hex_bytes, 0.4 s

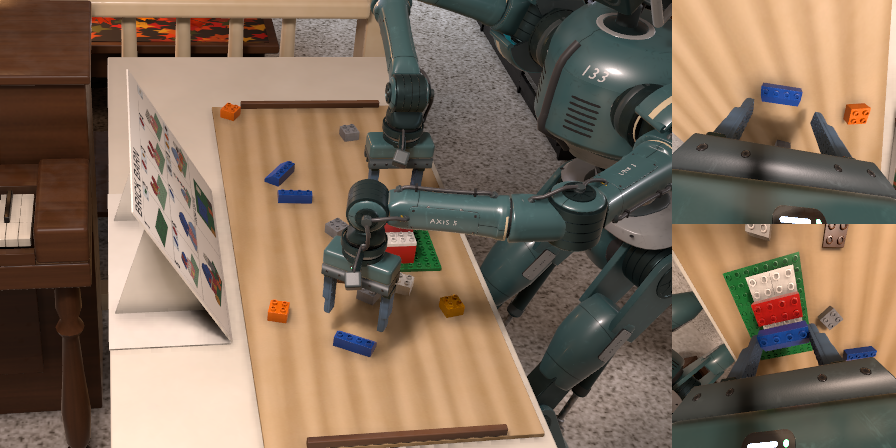R 197 1084 1577, -1 100 0, -99 -1 -16, 63. L 132 1117 1295, 1 100 1, -91 1 42, 80. Base. Camera 1189, 5 59 81, 100 -9 0

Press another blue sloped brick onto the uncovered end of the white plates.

8008008008008008008478487F386F7FA80D73144F800800800
